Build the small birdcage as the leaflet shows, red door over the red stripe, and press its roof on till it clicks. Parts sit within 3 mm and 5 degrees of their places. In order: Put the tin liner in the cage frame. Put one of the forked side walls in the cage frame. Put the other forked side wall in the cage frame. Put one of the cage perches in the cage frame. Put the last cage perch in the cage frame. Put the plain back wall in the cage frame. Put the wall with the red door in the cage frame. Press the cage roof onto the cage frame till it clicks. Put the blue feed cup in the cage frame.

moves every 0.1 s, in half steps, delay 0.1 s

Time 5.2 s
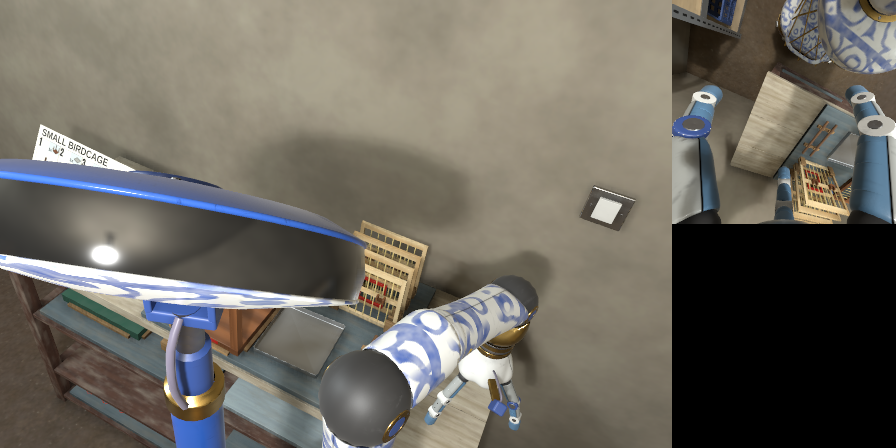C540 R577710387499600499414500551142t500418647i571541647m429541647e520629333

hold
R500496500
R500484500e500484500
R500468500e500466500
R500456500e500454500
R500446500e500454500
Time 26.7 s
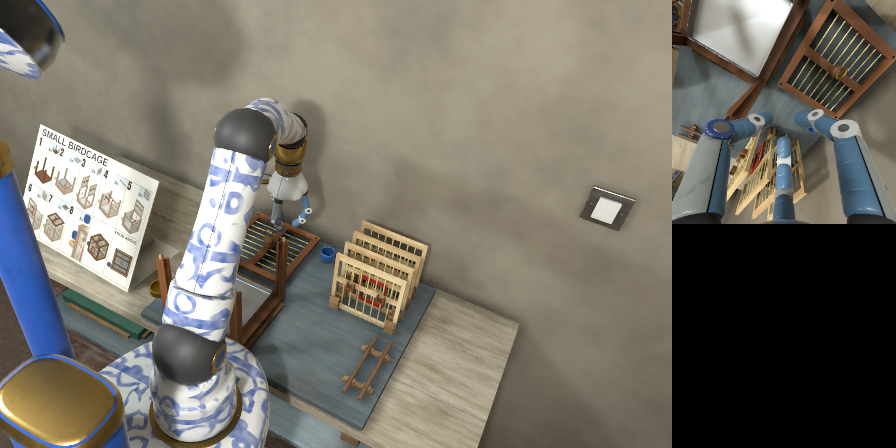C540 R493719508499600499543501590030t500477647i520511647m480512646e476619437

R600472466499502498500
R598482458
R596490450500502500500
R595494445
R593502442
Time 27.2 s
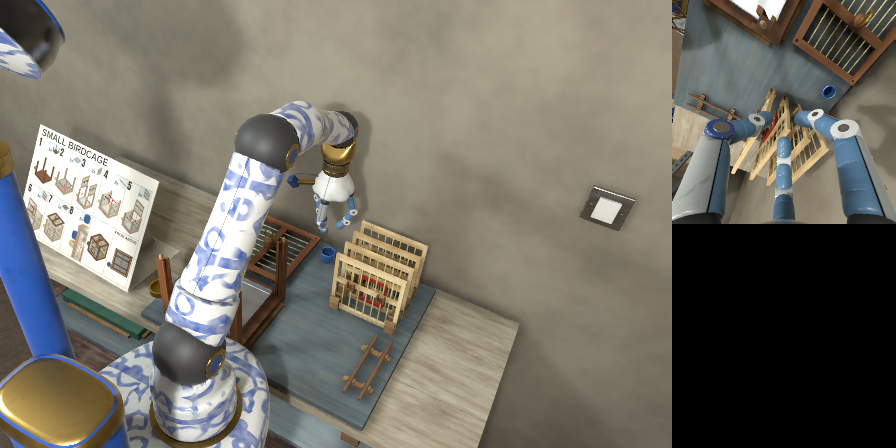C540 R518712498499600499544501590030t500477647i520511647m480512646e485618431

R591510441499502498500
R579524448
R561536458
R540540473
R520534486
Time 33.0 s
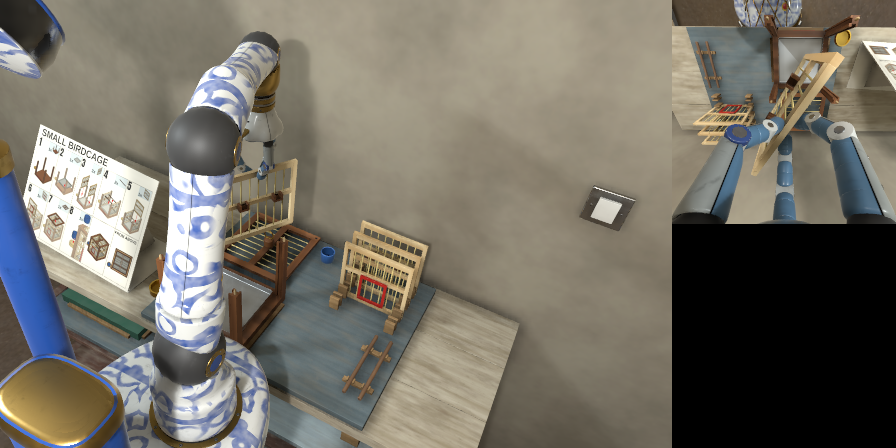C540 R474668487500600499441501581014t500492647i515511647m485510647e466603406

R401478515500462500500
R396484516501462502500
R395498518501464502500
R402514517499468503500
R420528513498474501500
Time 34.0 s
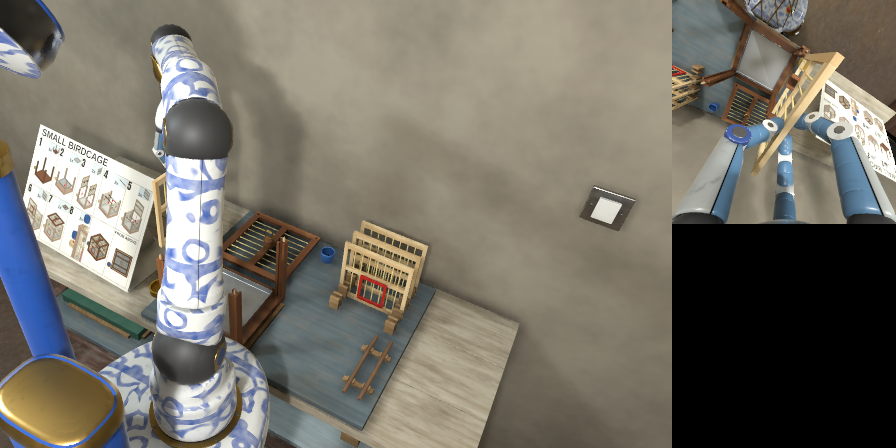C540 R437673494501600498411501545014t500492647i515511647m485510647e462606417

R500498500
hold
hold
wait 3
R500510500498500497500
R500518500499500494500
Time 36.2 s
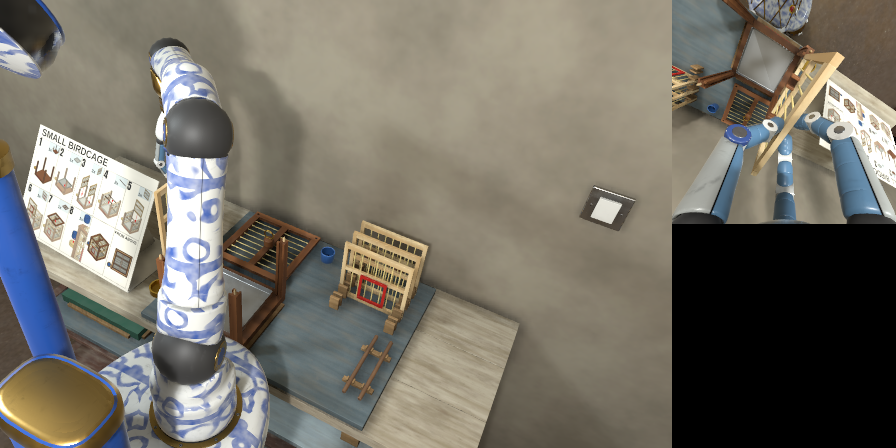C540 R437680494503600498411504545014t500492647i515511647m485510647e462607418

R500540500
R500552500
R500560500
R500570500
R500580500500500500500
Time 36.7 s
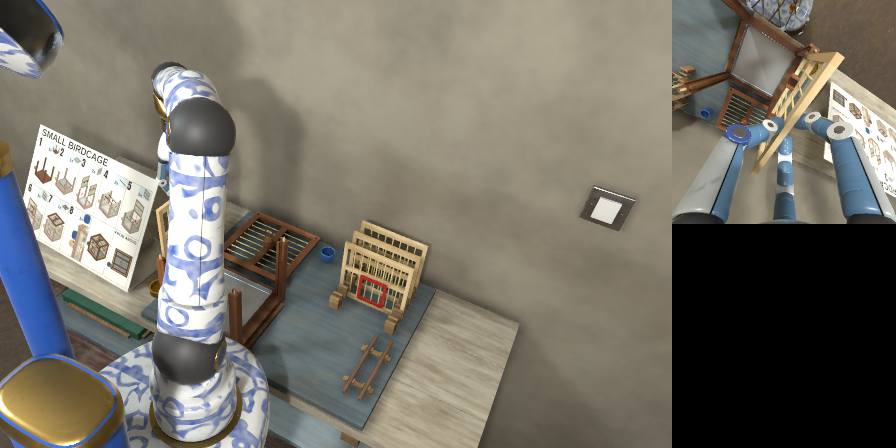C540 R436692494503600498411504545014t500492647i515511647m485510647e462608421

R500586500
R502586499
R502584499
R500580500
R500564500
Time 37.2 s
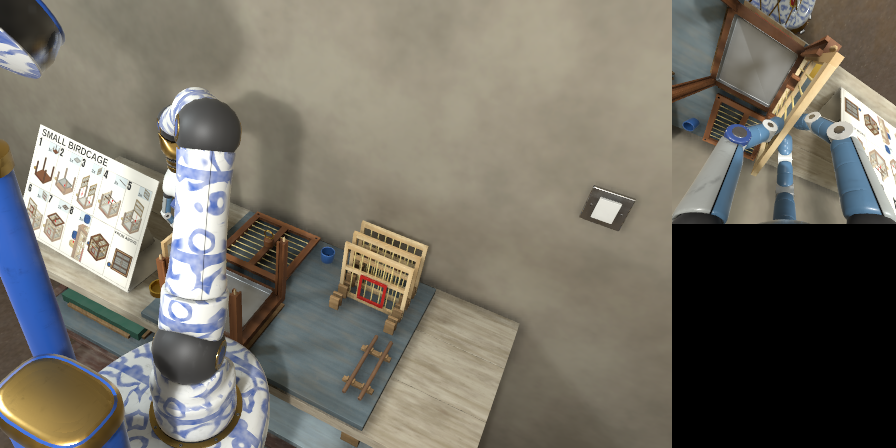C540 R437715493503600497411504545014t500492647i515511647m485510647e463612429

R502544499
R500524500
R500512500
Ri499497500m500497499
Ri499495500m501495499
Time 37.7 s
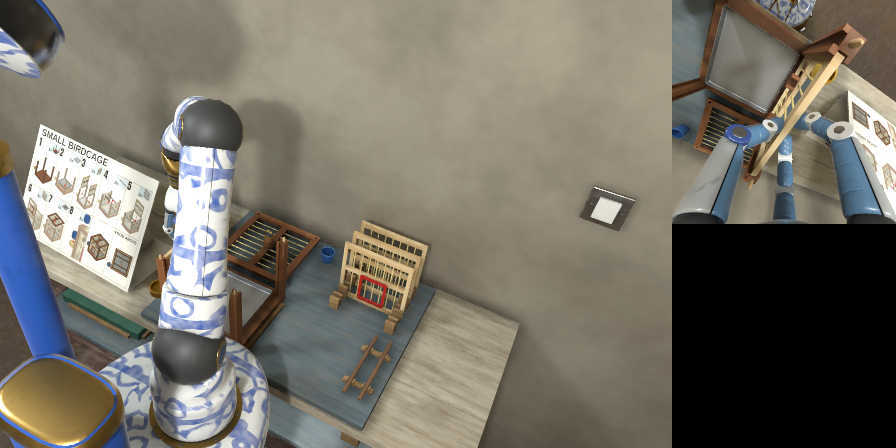C540 R437724493503600498411504545014t500492647i515511647m485510647e463615434

Ri498493500m501493499
Ri498489499m501489498
Rt500510495i496494499m503494499
Rt500504498i500497499m500497499
Rt500499500i501501499m500501500
Ri502501499m498501500
Rt500498500i503501500m498501500
Ri503501500m497501500
Rt500493500i506502500m494502500
Rt500485499i508502499m491503499
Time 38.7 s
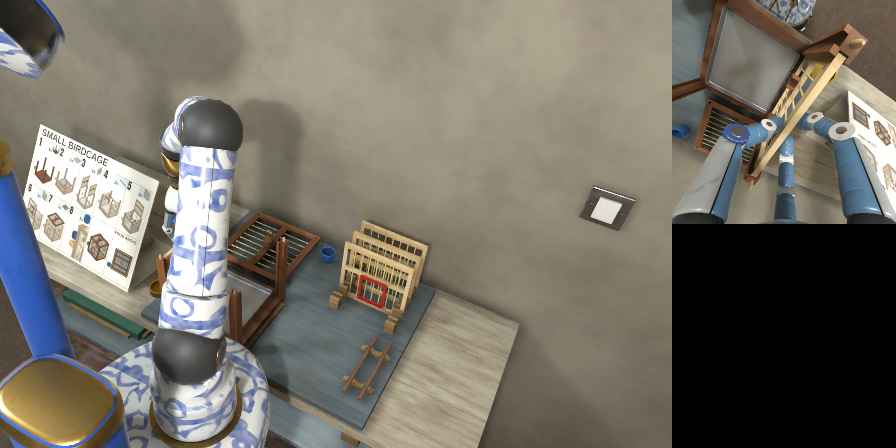C540 R437724493503600498411504545020t500490647i517514648m483514647e463615434

Rt500487499i506501499m494501499
Rt500492500i502499500m498499500
Ri498498500m501498500
Ri497497500m503497500
hold
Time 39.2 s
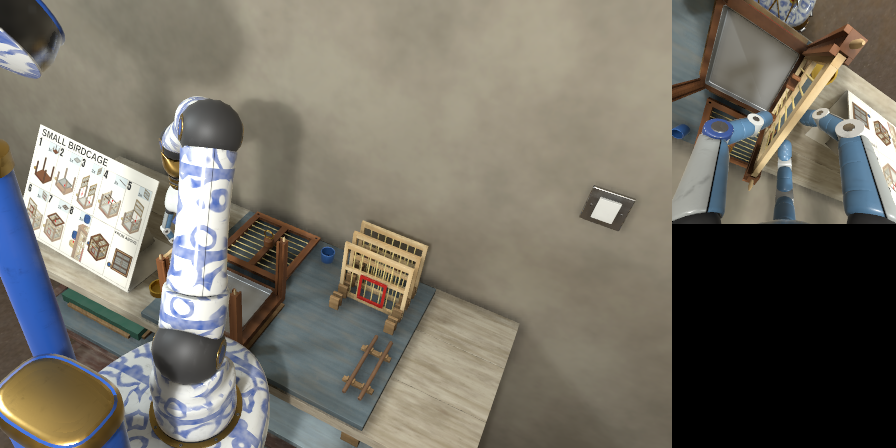C540 R437724493503600498411504545036t500476646i523514647m477514647e463615434

R498500501
R497500502
R496500500
R496500500
hold
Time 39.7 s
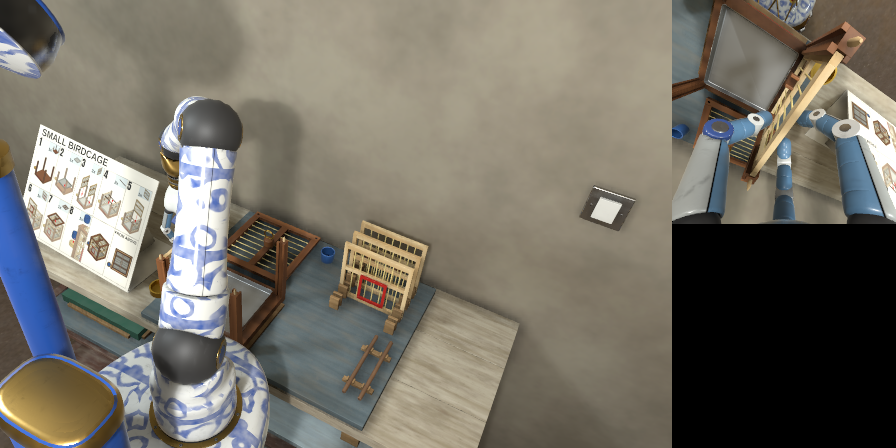C540 R436724494503600498411504545032t500476647i521512647m479512646e463615434

hold
hold
R500480500t500502499i497498499m502499499
R503460501t500506498i493496497m506496497
R518446503500506500500t500502499i498499499m502499499
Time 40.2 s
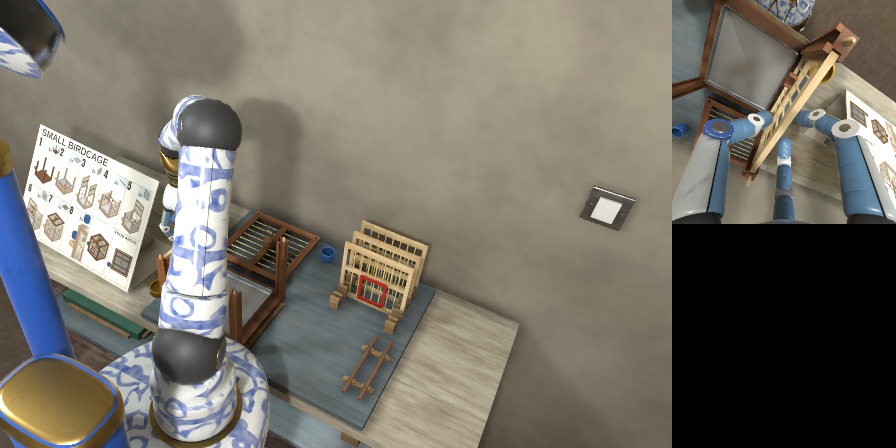C540 R436721494503600498411504545030t500477646i520511646m480512646e462615433

R538444506500514500500t500499501i502501501m499500501
R566446511500522500500
R589448514500530500500i502501501
R604454517498534501500
R607462515498538501500
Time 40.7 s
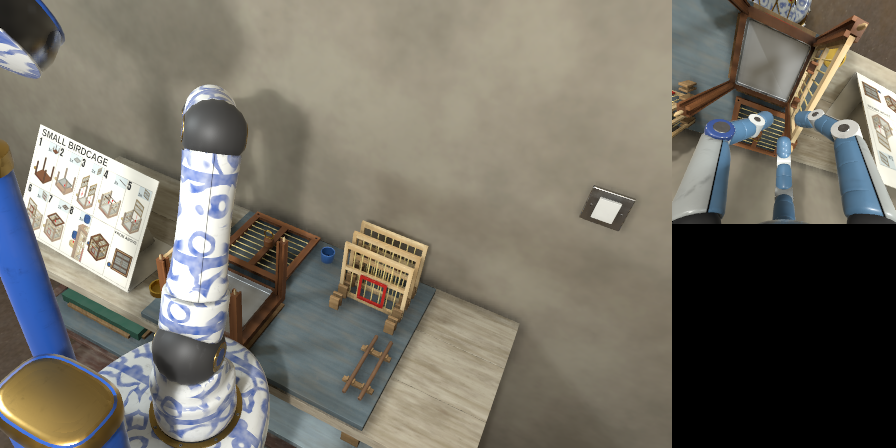C540 R451707496502600498420503560029t500477647i520511646m480511646e466610426

R605468514500540500500
R604474512502540499500
R602480513500538500500
R599486512500538500500
R598490511500540500500
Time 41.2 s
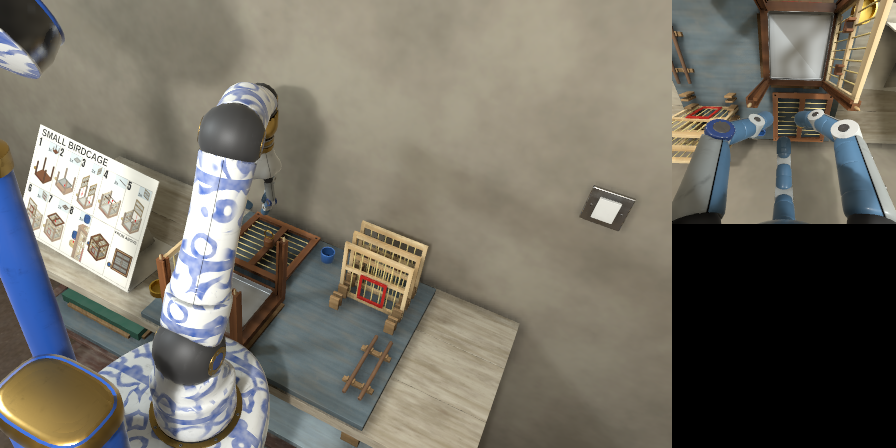C540 R478700499500600497446503584029t500477647i520511646m480511646e472610424

R596496507502540499500
R597500509501540497500
R596504507501540497500
R598510506500540500500
R597514504502538499500e542526517
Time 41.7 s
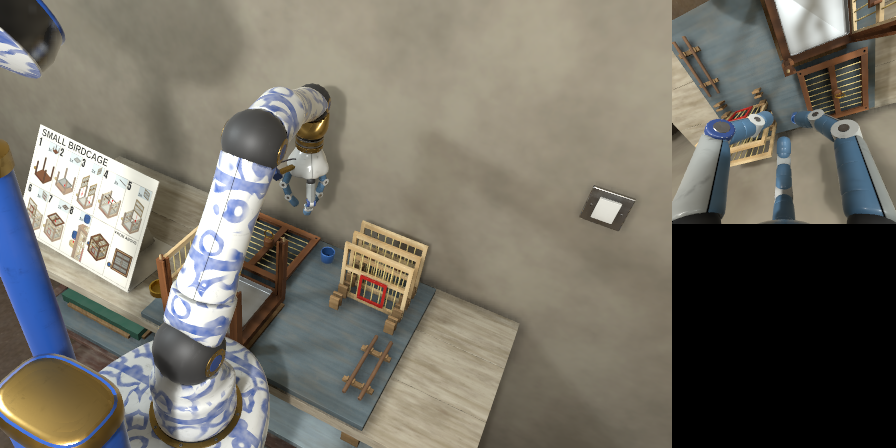C540 R503700501500600497479503598029t500477647i520511646m480511646e480614427

R600518505502540499500
R599522503502540499500
R601526504502540499500
R604530505502538499500
R606536504502538499500
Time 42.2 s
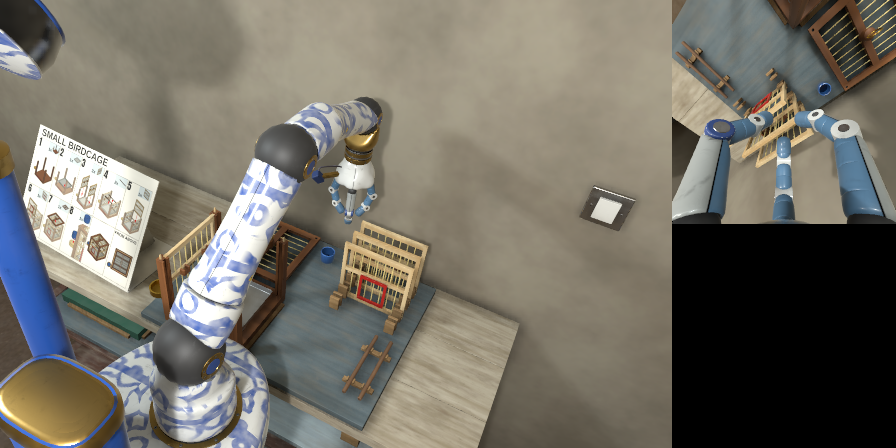C540 R530706502499600498515502599029t500477647i520511646m480511646e491622433

R601542504502536499500
R586550506501530497500
R566554503501524497500
R539548503501518497500
R517536502502510499500
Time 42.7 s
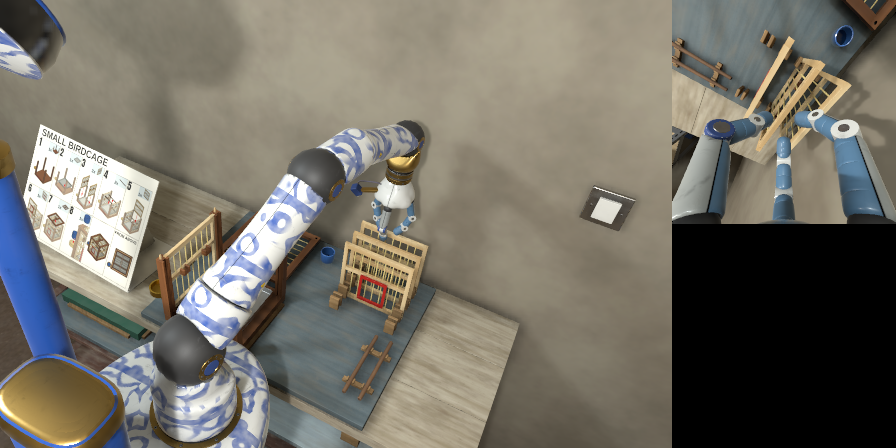C540 R552718503498600498542502591029t500477647i520511646m480511646e504637440

R504520502502504499500
R500506500
hold
hold
hold
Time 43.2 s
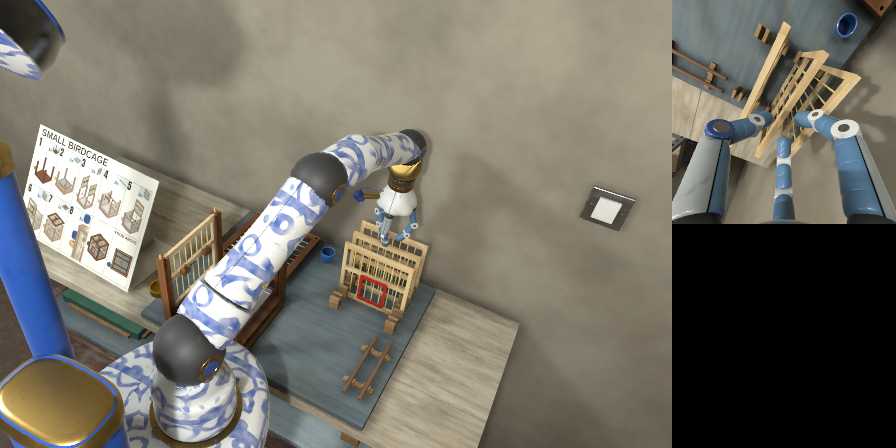C540 R553722503499600499545501589029t500477647i520511646m480511646e505639441

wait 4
R500512500
R500524500
R500532500
R499532498
R500524500
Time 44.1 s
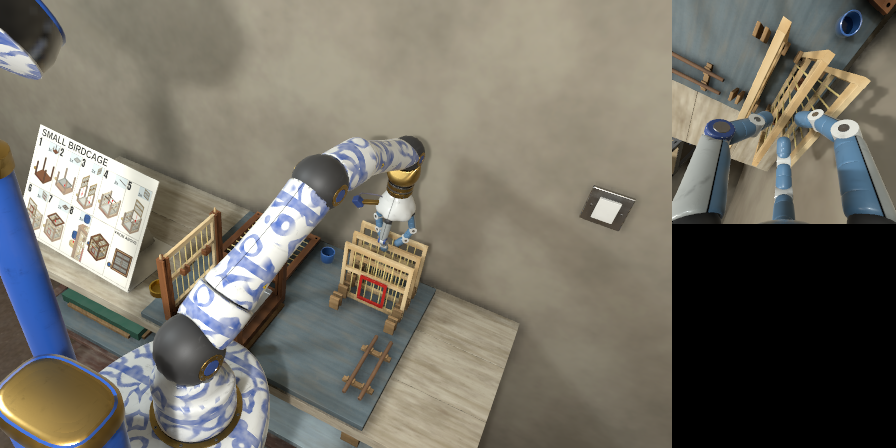C540 R553727503499600499545502589029t500477647i520511646m480511646e506640442

R500514500
R500506500
hold
hold
Rt500509500i495497500m505497500
Rt500511499
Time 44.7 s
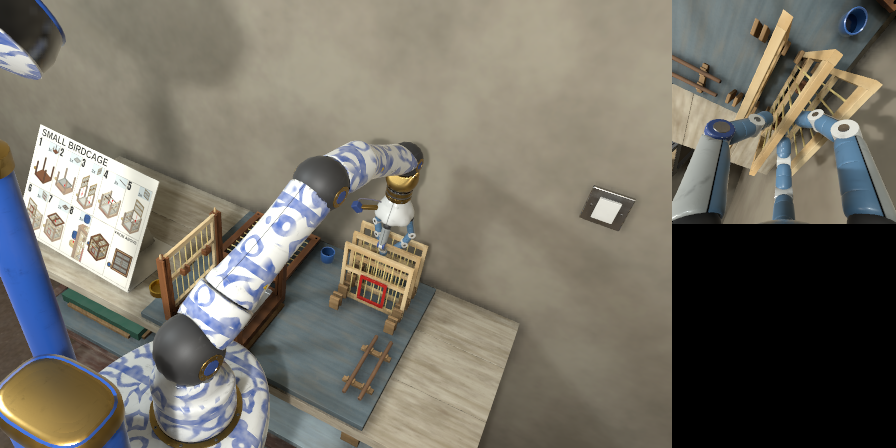C540 R553729503499600499545501589029t500477647i520511646m480511646e506641442

Rt500512498
Rt500514496m502499500
Rt500514495
Rt500514495m502498500
Rt500514494i498495499m502495499
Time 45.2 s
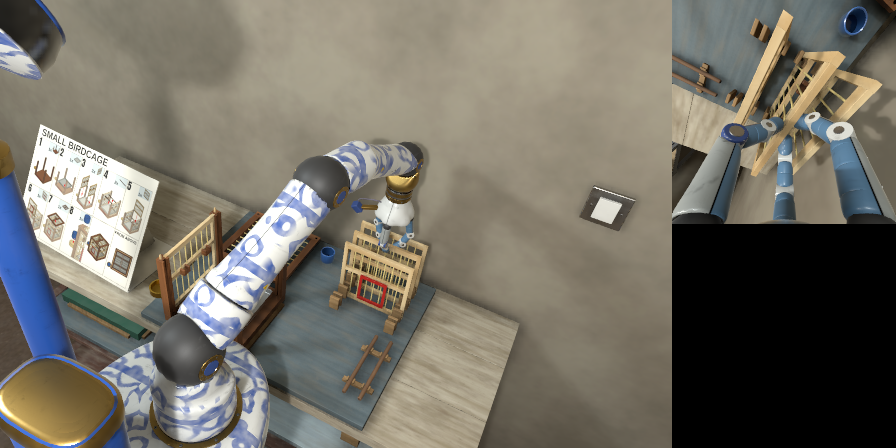C540 R553729503499600499545501589015t500492646i515511647m484511647e506641442

Rt500514493i498492498m503492498
Rt500514493i498489497m503490497
Ri497486496m504487496
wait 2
R500482500
R500460500
R500438500
R498424501
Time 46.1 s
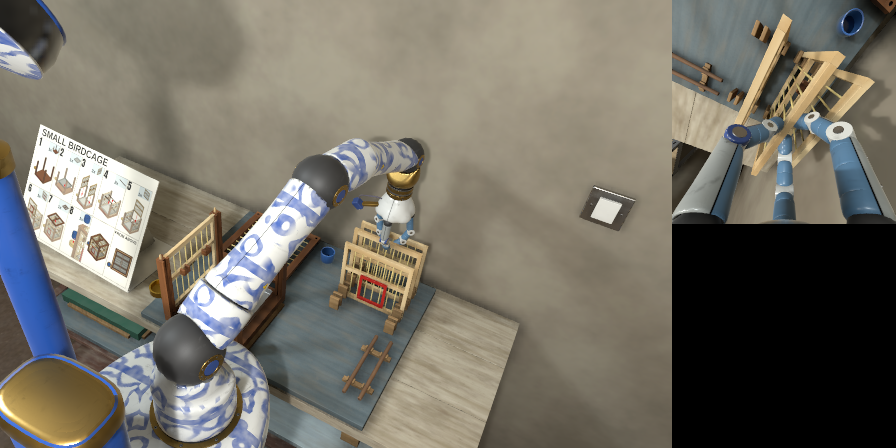C540 R553726503499600499545501589014t500492647i515510647m485510647e505640442

R488408507500492500500
R477398513500484500500
R466396517500474500500
R457400518498466501500
R449406511498462501500
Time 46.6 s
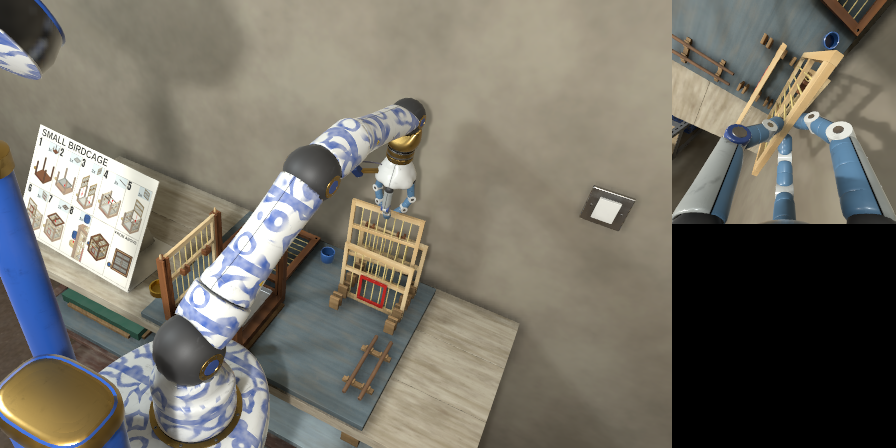C540 R549702506499600500535501594014t500492647i516510647m485510647e501635440

R445414504500462500500
R442420496500462500500
R443426489498462501500
R440434484498462501500
R439440477498460501500
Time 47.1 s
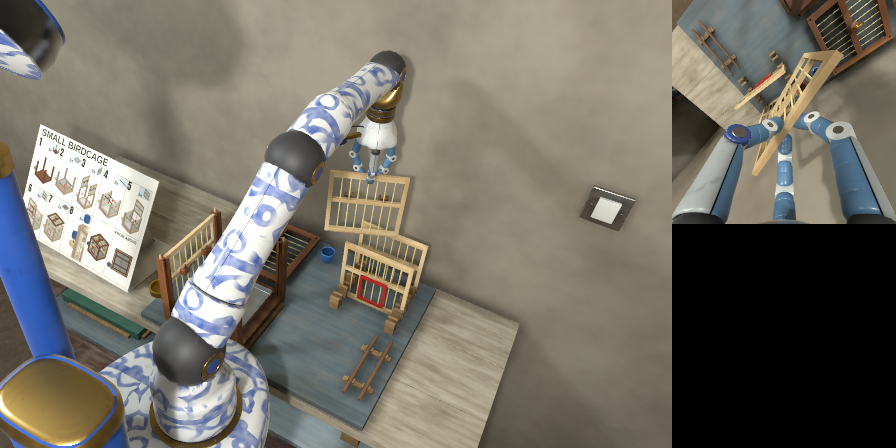C540 R535680507500600499501501600014t500492647i516510647m485510647e494627437

R437444471498460501500
R437448467498462501500
R437452462501462502500
R437458458501462502500
R435464454498462501500
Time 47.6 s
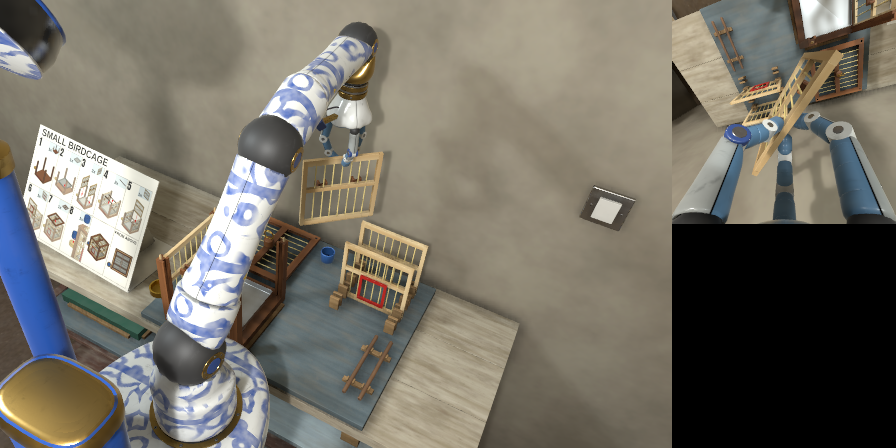C540 R518665499500600499466501594014t500492647i516510647m485510647e485615426

R432470454498462501500
R430478450498460501500
R429484444498460501500
R423494442498462501500
R423506442498462501500
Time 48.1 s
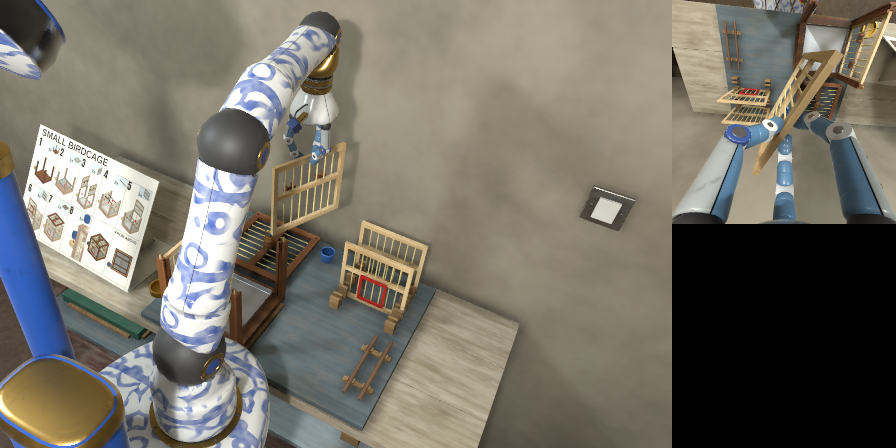C540 R500659487500600499435501576014t500492647i516510647m485510647e473605411

R423524442498462501500
R428540447498464501500
R445550460498470501500
R466552476498478501500
R482544489499486503500
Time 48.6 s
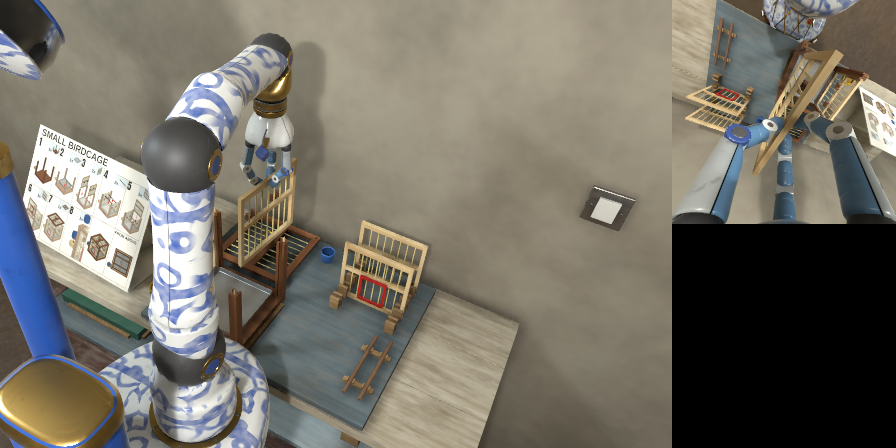C540 R482666473501600499415501552014t500492647i516510647m485510647e461601395

R493532495501490502500
R498518497
hold
hold
hold
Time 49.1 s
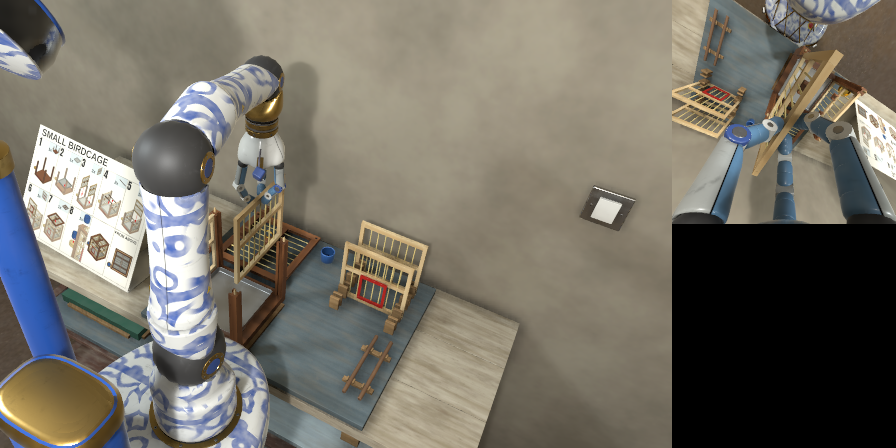C540 R479673471500600499411500545014t500492647i516510647m485510647e459601393

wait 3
R499510503499502498500
R499518503498502497500
R499520503
R499516503
R500510500
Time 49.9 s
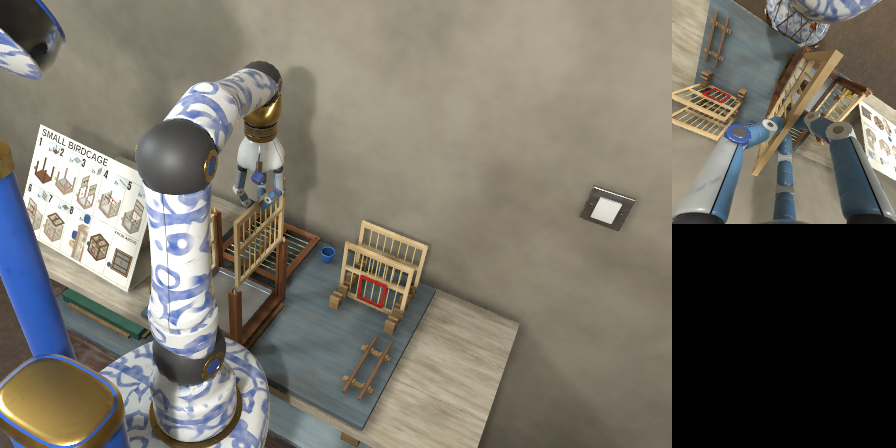C540 R479677472502600498411502546014t500492647i516510647m485510647e460601394

hold
hold
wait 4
R500502500
R500506500
R500510500
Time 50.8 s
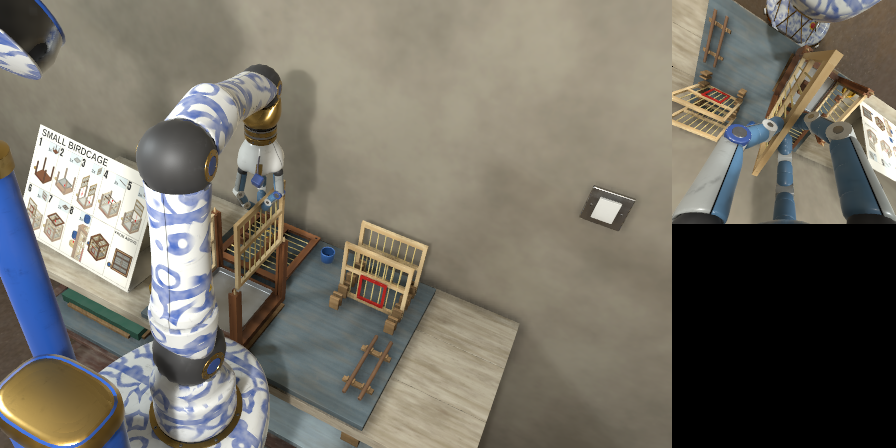C540 R479678472502600498411502546014t500492647i516510647m485510647e460601394

R500516500500502500500
R500528500
R500542500
R500552500
R500558500
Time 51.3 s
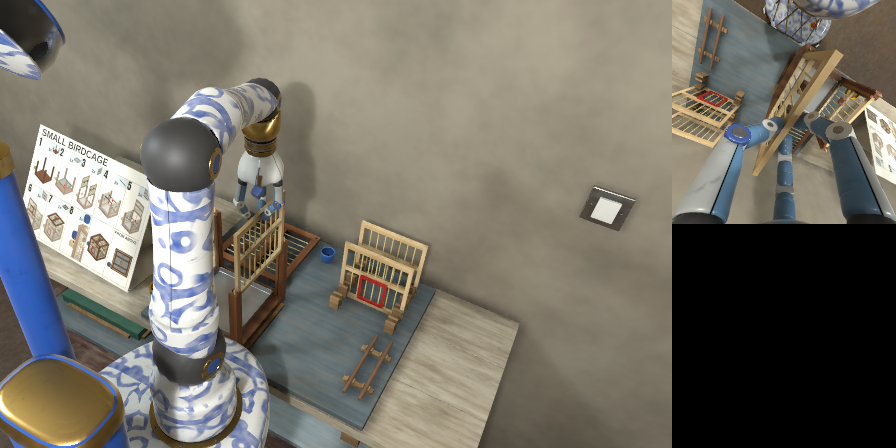C540 R479686472501600498412502547014t500492647i516510647m485510647e461601396

R500568500
R500580500
R502586499
R501586497
R501584497
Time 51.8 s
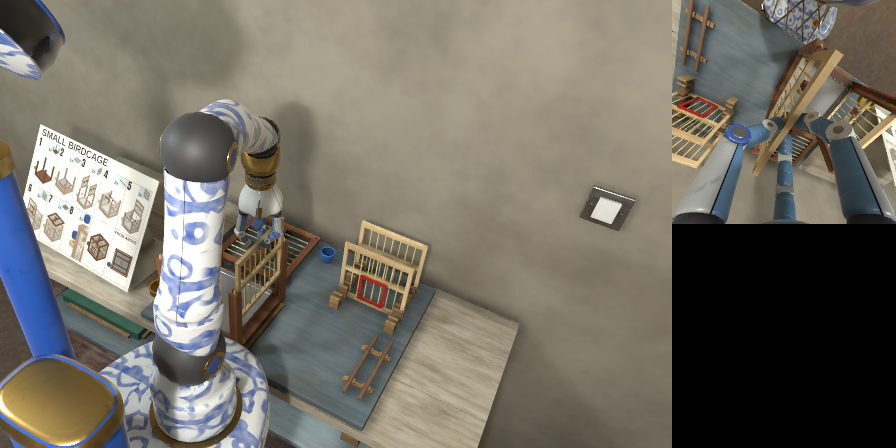C540 R479706472501600498411502546014t500492647i516510647m485510647e465602402

R500580500
R500566500
R500546500
R501524497
R500510500
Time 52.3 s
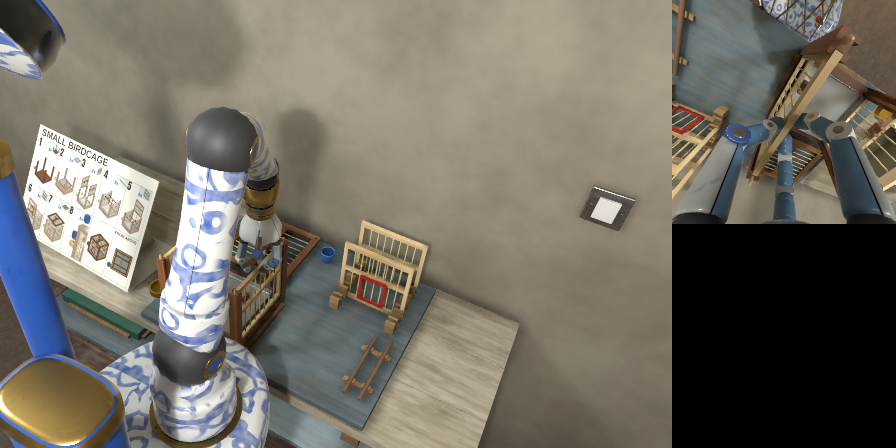C540 R479723472501600498411502546014t500492647i516510647m485510647e471606412

R500504500
hold
Ri499498499m500497499
Ri498497498m500496498
Rt500511495i498497499m500496499
Rt500502499i499497500m500497500
Rt500498500i501498500m500498500
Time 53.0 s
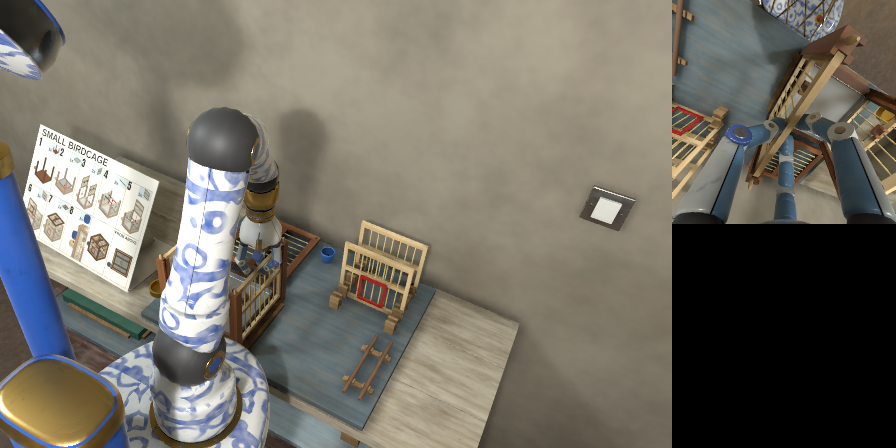C540 R479724471502600498411502546015t500493646i516512647m485513647e471606413

Rt500497500m499498500
Rt500497500i502499500m498499500
Rt500498500i503500500m497500500
Rt500493500i506502500m494502500
Rt500486499i509504499m490504499
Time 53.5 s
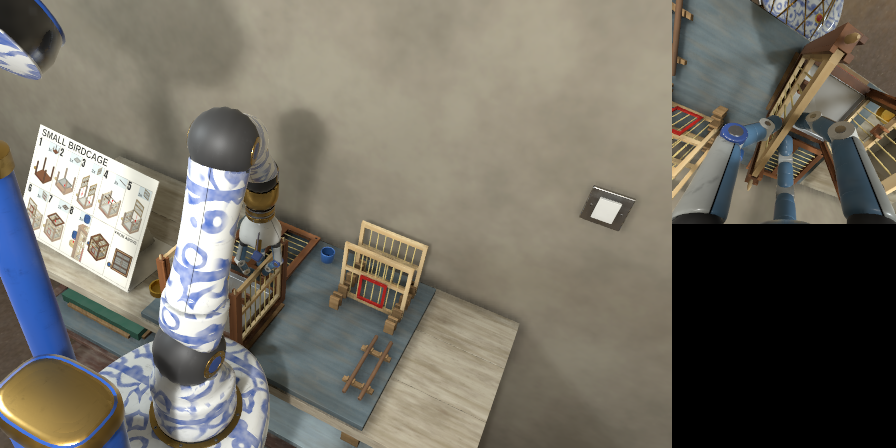C540 R479724472501600498411502546020t500488647i518512647m483512647e471606413

Rt500488500m493502500
Rt500493500i503501500m497500500
Ri499499500m501498500
Ri497498500m503498500
Ri496498500m503498500
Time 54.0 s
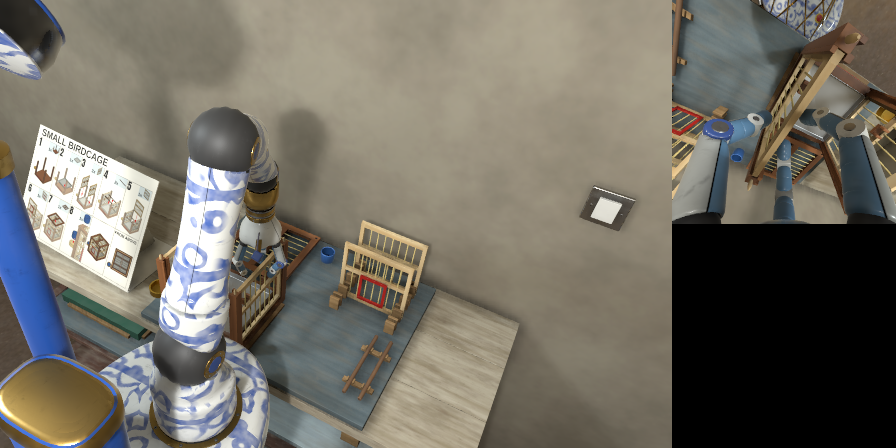C540 R479724472501600498411502546037t500476647i524514647m477513647e471606413

R498500501
R497500502
R497500502
R497500502
hold
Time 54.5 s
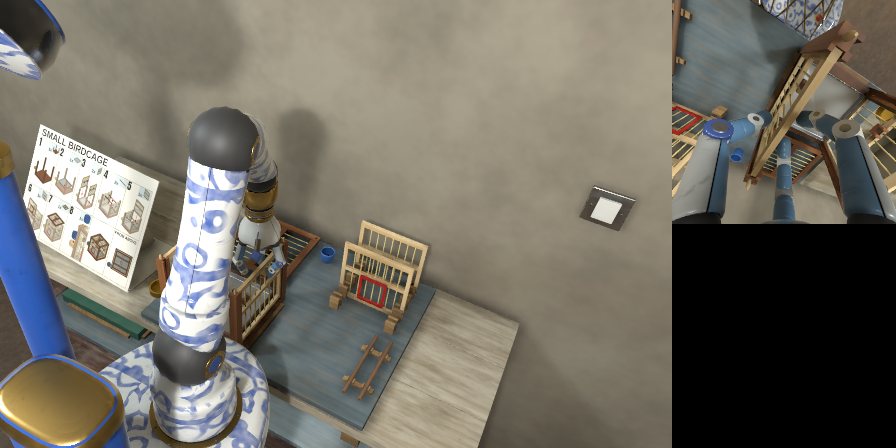C540 R478724472502600498412502547032t500476647i521512647m479512647e471606413

hold
hold
R499482498t500499500i501500500m499501500
R502462499
R510448494
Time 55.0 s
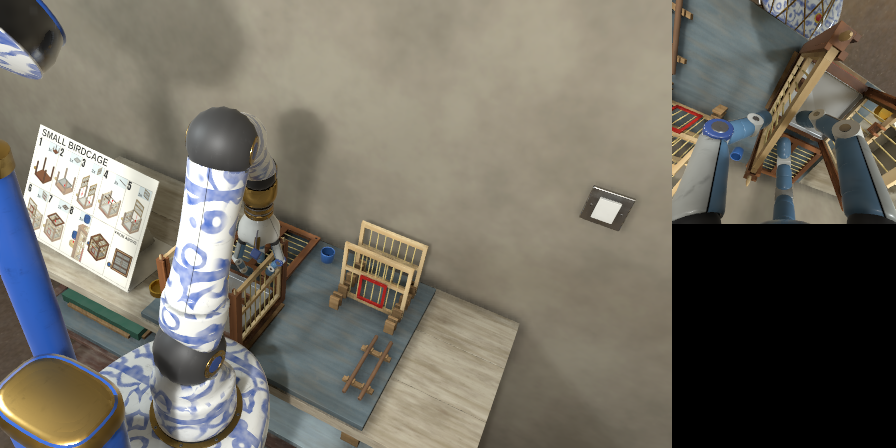C540 R478721472502600498411502546033t500475647i521512647m479512647e471606412

R526446490
R555464475
R579486464
R589516458
R589538458
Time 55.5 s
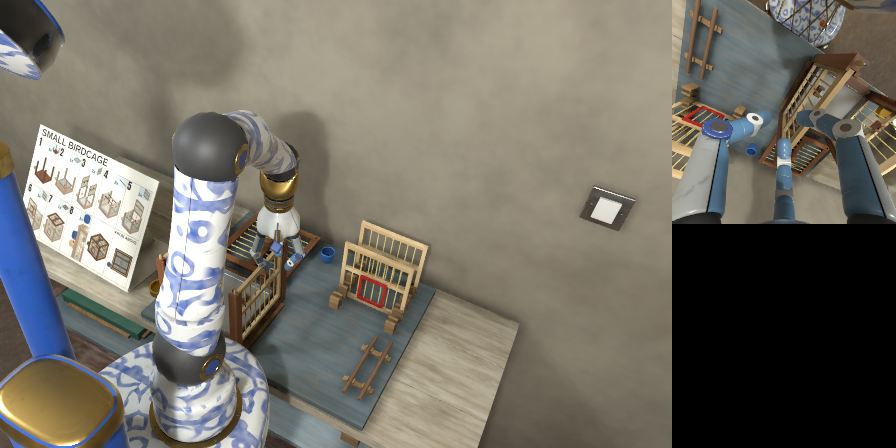C540 R491713466501600499412502547034t500475647i521512647m478513647e469603404

R586554458500498500500
R585560459
R582562458e558516517
R581560461
R582560462
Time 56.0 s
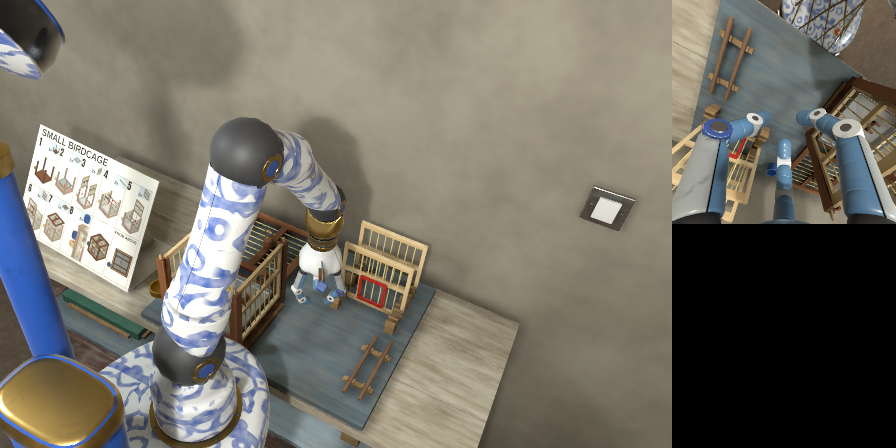C540 R513727455500600499411501546034t500475647i522512647m478513647e480606407

R585560463
R585562463
R583562464500498500500
R580564466
R577566470
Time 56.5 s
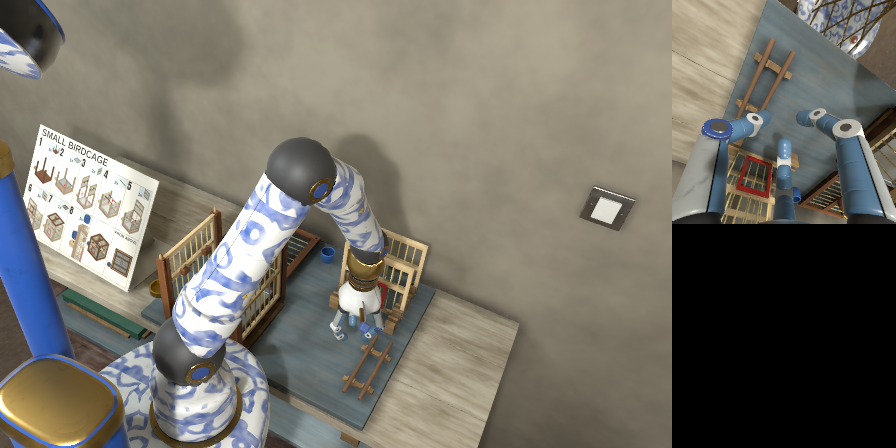C540 R534743445499600499411500545034t500475647i522512647m478513647e498614411

R564566475
R546562483
R526550490
R511534496
R502518499
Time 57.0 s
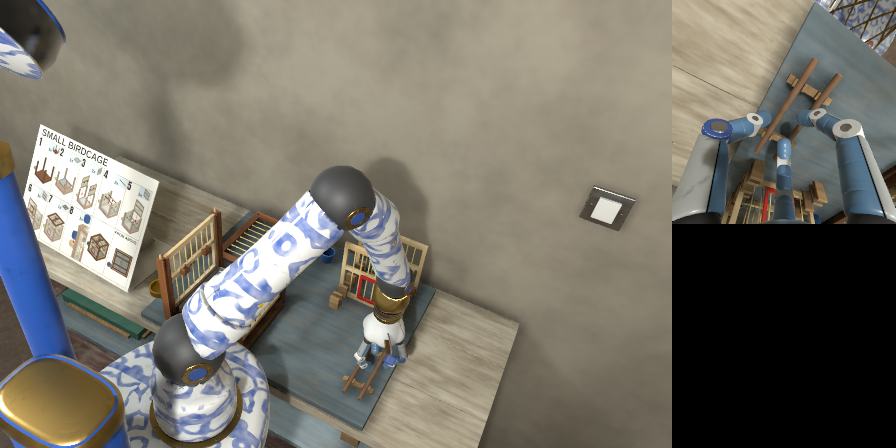C540 R546758440499600499411500545034t500475647i522512647m478513647e513626413

hold
hold
hold
hold
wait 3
R500512500
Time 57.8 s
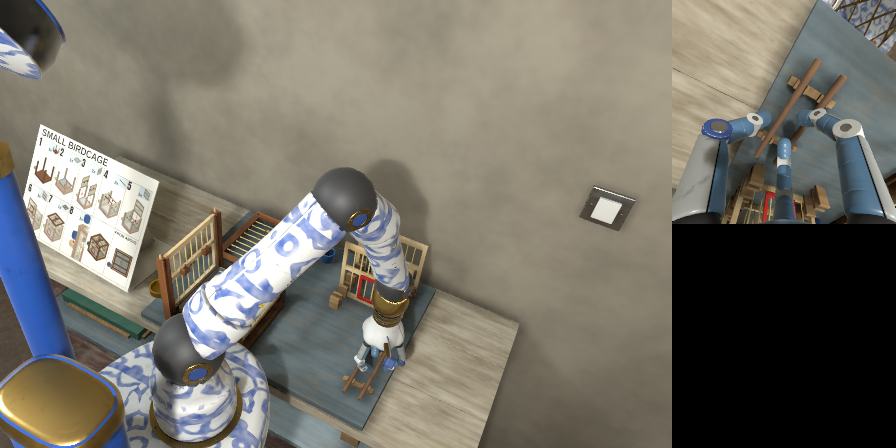C540 R546760440500600499411500545034t500475647i522512647m478513647e514627414

R498524501502500499500
R498532501
R500532500
R500526500
R500516500
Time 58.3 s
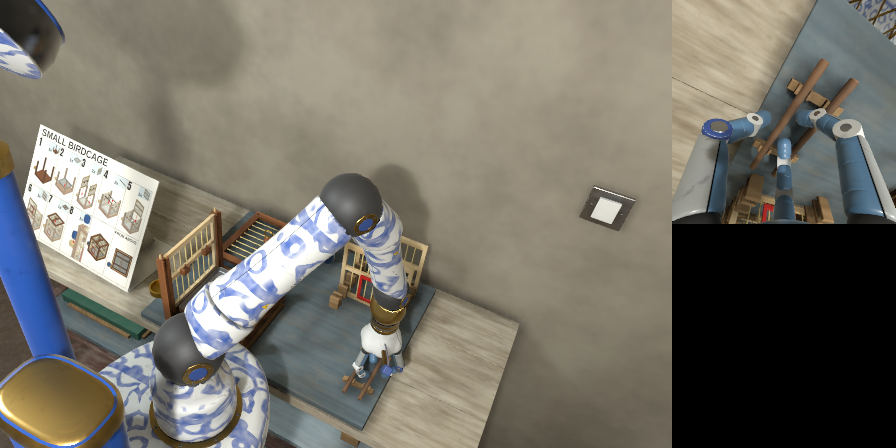C540 R546767440500600499411500545034t500475647i522512647m478513647e517631416

hold
hold
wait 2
Rt500507501i496498501m504497501
Rt500508500
Rt500509499i495497500m505497500
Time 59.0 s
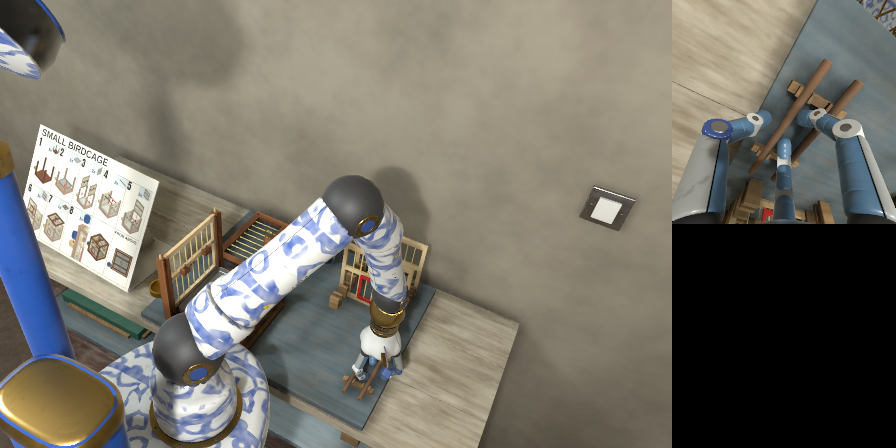C540 R546768440500600500411500545033t500476647i521512647m479512647e518632417

Rt500511497i494496499m506497499
Rt500511497i495497499m506497499
Rt500510497i494496498m507496498
Rt500510498i494495498m506495498
Ri494493498m506493497
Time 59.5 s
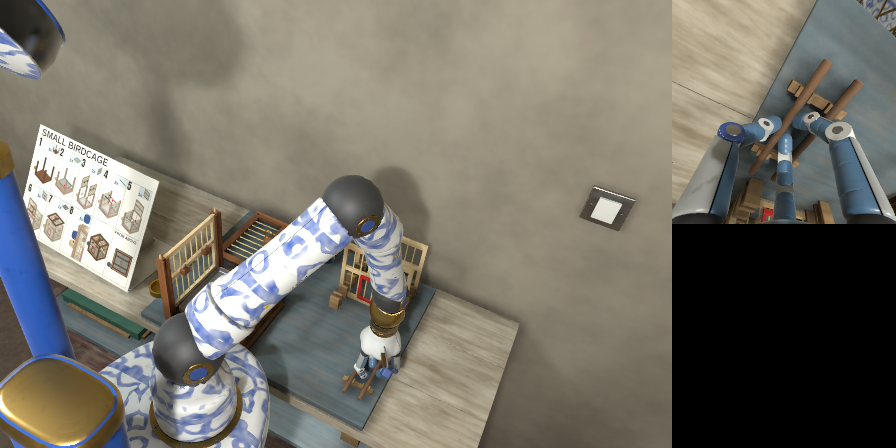C540 R546768440500600500411500545015t500488646i515510647m486510647e518632417

Rt500510497i495492497m505490496
Rt500512496i495490497m504489496
Rt500512495i496488496m504488496
hold
R500500500
